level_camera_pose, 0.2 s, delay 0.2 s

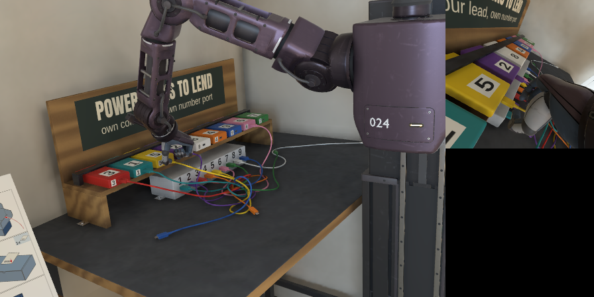R -157 377 1181, -17 96 21, 64 -6 77, 11, tips 15 22 91, 14 56 92, 6 36 62, -8 34 55, -18 33 50. Base. Camera 1322, -2 29 96, 100 9 0
R461594545483596521564494577011t500500500i500500500m500500500r500500500l500500500 B500500500

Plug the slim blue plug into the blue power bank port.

R463592543488599510562500579011l501500499
